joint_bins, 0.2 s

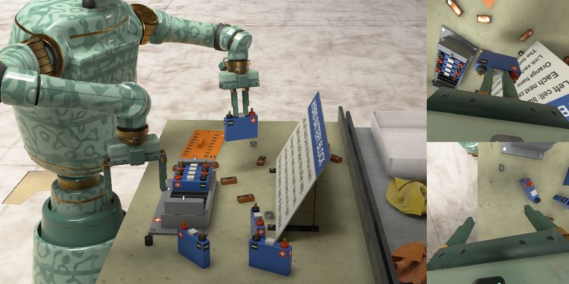R joints 123 64 -120 112 -112 92 -117, 461 -334 208, -1 1 -100, 72 70 0, 110. L joints 69 60 -57 126 113 -111 51, 440 241 204, 13 -14 -98, 71 71 -1, 20. Torso joints 258. Base. Camera 1271 -1441 875, -45 81 -38, 88 48 -2

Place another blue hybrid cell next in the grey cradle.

128 128 128 128 128 128 128 255 144 99 112 133 132 116 153 0 128 128 128 128
